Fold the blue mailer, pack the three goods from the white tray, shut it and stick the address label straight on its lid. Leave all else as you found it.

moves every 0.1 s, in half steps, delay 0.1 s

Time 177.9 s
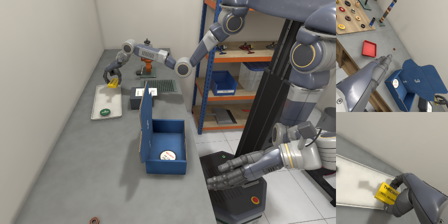C538 R423636493499600500401499513045t515516624i523577625m507577625r490541557l479540552e522607477 L536602336442526577562452562029t555396574i527357597m504347602r482356597l460377585e608624370

R588462457
R587466454
R588470453499498497500
R587476448
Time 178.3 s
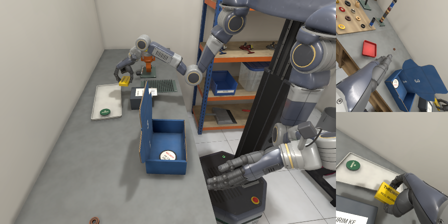C538 R442628484499600501401499512045t515516624i523577625m507577625r490542556l478541551e535616473 L536602336442526577562452562029t555396574i527357597m504347602r482356597l460377585e608624370

R585486443
R583494438498498499500
R582498435
R582500435501498498500
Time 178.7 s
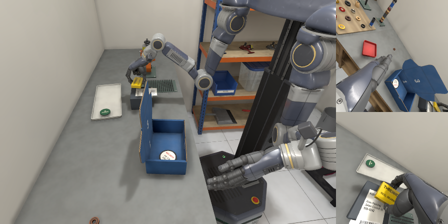C538 R461624471499600500401499511045t515516624i523577625m507577625r490542556l478541551e548621471 L536602336442525577562452562029t555396574i527357597m504347602r482356597l460377585e608624370

R582500435
R581500437499498497500
R581500437
R579500436500498500500
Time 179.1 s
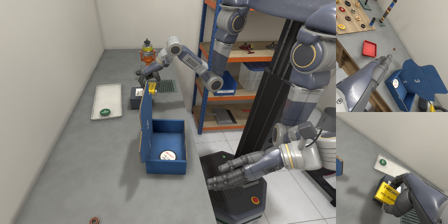C538 R479624456500600500400500509045t515516624i523577625m507577625r490542556l478541551e561624473 L536603336442525577562452562029t555396574i527357597m504347602r482356597l460377585e608624370

R580500434
R576502430501498498500
R566502426499496497500
R549500416
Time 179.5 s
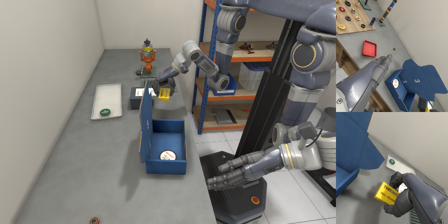C538 R496624441499600500400499508045t515516624i523577625m507577625r490542556l478541551e568625476 L536602336442525577562452562029t555396574i527357597m504347602r482356597l460377585e608624370

R531502407500498500500
R512502401
R497502399
R490502400498498499500
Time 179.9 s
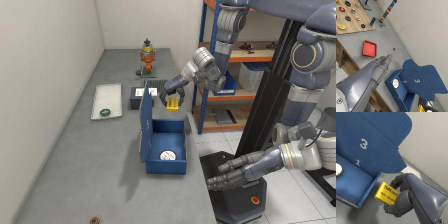C538 R504625421499600500400499507045t515516624i523577625m507577625r490542556l478541551e561624470 L536603336442526577562452562029t555396574i527357597m504347602r482356597l460377585e608624370

R490502400498496499500
R490502400
R489502408
R493502445
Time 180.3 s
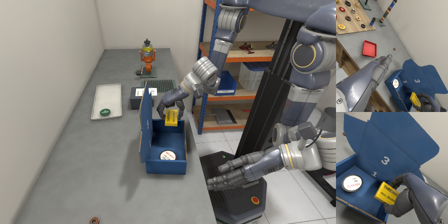C538 R501626397500600501400500505045t515516624i523577625m507577625r490542556l478541551e551619456 L536603336442525577562452562029t555396574i527357597m504347602r482356597l460377585e608624370

hold
hold
R501498507
hold
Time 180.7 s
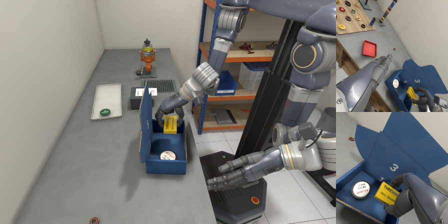C538 R500626390500600500400500505045t515516624i523577625m507577625r490542556l478541551e549617451 L536603336442525577562452562029t555396574i527357597m504347602r482356597l460377585e608624370

hold
hold
R500500504
hold
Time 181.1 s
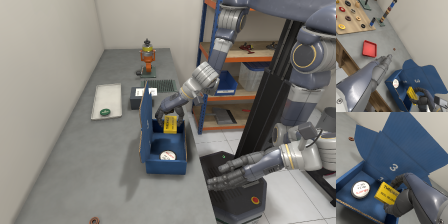C538 R500626390500600500400500505045t515516624i523577625m507577625r490542556l478541551e549617452 L536603336442525577562452562029t555396574i527357597m504347602r482356597l460377585e608624370

R500498504
hold
hold
R495534502
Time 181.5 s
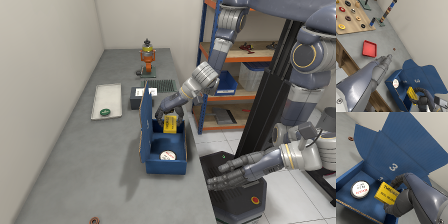C538 R500626391500600500400500505045t515516624i523577625m507577625r490542556l478541551e549617452 L536603336442525577562452562029t555396574i527357597m504347602r482356597l460377585e608624370

R490570502
R494578504
R498570504
R501558503
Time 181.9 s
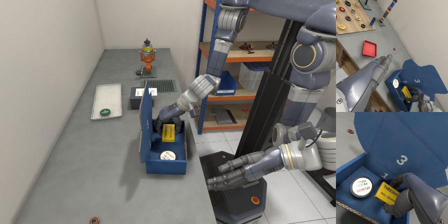C538 R499640391500600500400500505045t515516624i523577625m507577625r490542556l478541551e552619456 L536603336442525577562452562029t555396574i527357597m504347602r482356597l460377585e608624370

R503548503
R503536503
R501524503
R501512503
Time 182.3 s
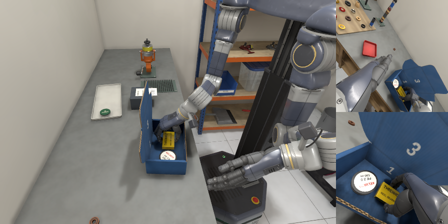C538 R499650391500600500400500505045t515516624i523577625m507577625r490542556l478541551e555621460 L536603336442525577562452562029t555396574i527357597m504347602r482356597l460377585e608624370

hold
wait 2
Rt500507500i500497500m500497500
Rt500501500i500499500m500499500
Rt500499500i500502500m500501500
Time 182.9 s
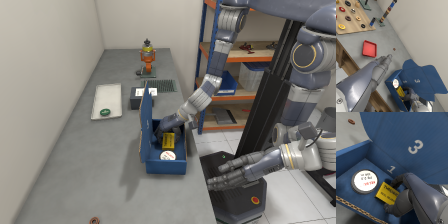C538 R499651391500600500400500505046t515516624i523577625m507577625r490542556l478541551e555621460 L536603336442525577562452562029t555396574i527357597m504347602r482356597l460377585e608624370

Rt500497500i500503500m500503500
Rt500497500i500504500m500504500
Rt500496500i500504500m500505500r500499502l500499501
Rr500497503l500498505
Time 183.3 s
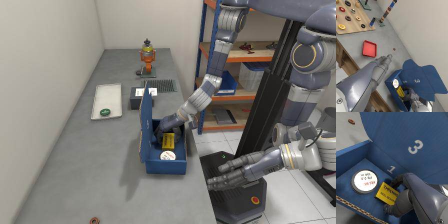C538 R499651391500600500400500505052t515513624i524580625m507580625r490542556l478541551e555621460 L536603336442525577562452562029t555396574i527357597m504347602r482356597l460377585e608624370

Ri500502500r500499506l500499504
Rr500500504
Rr500500503l501500502
Rr500500502
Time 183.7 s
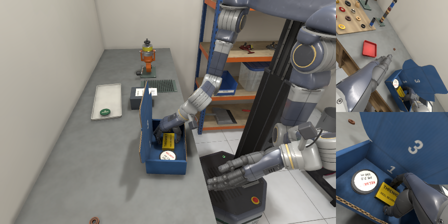C538 R499651391500600500400500505058t515510624i524583625m507583625r490540562l478540555e555621460 L536603336442525577562452562029t555396574i527357597m504347602r482356597l460377585e608624370

Rr500500502l500500502
R501486503r500500502l500500502
R502464501r500500502
R502438501r500500502l500500502
R504412502
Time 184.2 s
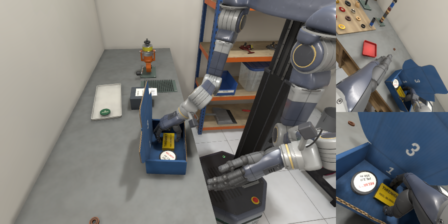C538 R499648391500600500400500505058t515510624i524583625m507583625r490540565l478539558e554621459 L536603336442525577562452562029t555396574i527357597m504347602r482356597l460377585e608624370

R506404511
R509410525
R510434552500502500500
R513470582500504500500
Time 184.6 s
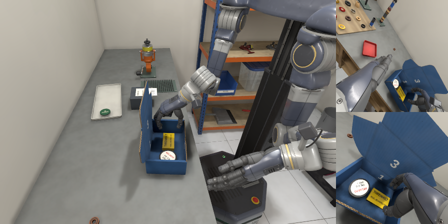C538 R500628393500600500400500505058t515510624i524583625m507583625r490540566l478540559e551619454 L536603335442525577562452562029t555396574i527357597m504347602r482356597l460377585e608624370

R513494601501504498500
R514500606501504498500
R514500604502504501500
R512500603502504501500
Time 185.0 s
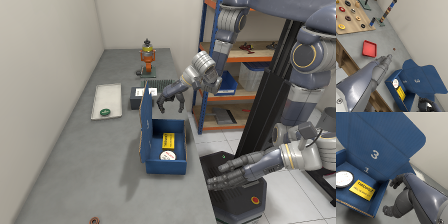C538 R503624413500600499400500508058t515510624i524583625m507583625r490540566l478540559e557623465 L536602336442525577562452562029t555396574i527357597m504347602r482356597l460377585e608624370

R497500599500504500500
R470500590500506500500
R442502569502506501500
R417502541502504501500
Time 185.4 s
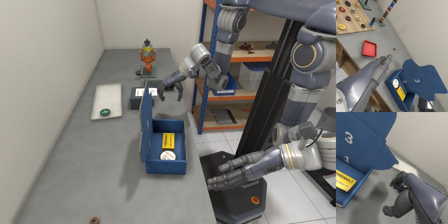C538 R501624435500600499401500511058t515510624i524583625m507583625r490540566l478540559e567625475 L537602336442525577562452562029t555396574i527357597m504347602r482356597l460377585e608624370

R403502519500504500500
R398502509500504500500
R398500504500504500500
R399500503499504502500
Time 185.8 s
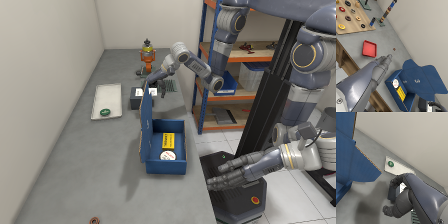C538 R480625441501600500401501514058t515510624i524583625m507583625r490540566l478540559e557623470 L536603336442526577561452562029t555396574i527357597m504347602r482356597l460377585e608624370

R400500505499504502500
R398502504499504502500
R399502503501504503500
R399500503501504503500
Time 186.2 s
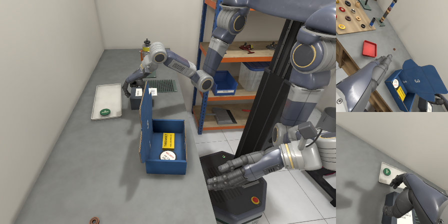C538 R457626442501600500402501517058t515510624i524583625m507583625r490540566l478540559e542618464 L536602336442525577562452562029t555396574i527357597m504347602r482356597l460377585e608624370

R399500503499504502500
R399500503499504502500
R399500503
R397500502499504502500
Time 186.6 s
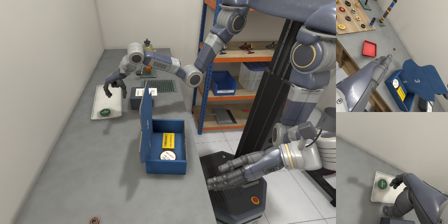C538 R434626443501600500402501520058t515510624i524583625m507583625r490540566l478540559e527608461 L536603336442525577562452562029t555396574i527357597m504347602r482356597l460377585e608624370

R423500502
R467498501
hold
hold
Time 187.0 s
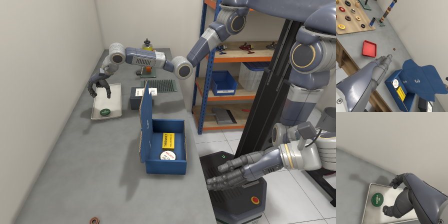C538 R418627443501600500402501522058t515510624i524583625m507583625r490540566l478540559e516598459 L536603336442526577561452562029t555396574i527357597m504347602r482356597l460377585e608624370

hold
hold
R500500500
hold
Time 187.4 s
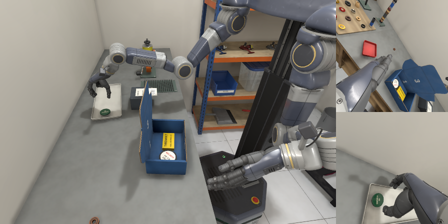C538 R418626443500600500402500522058t515510624i524583625m507583625r490540566l478540559e516598459 L536602336442525577562452562029t555396574i527357597m504347602r482356597l460377585e608624370

hold
R502536501t500495500i500505500m500505500
R500572500
R500580500i500504500
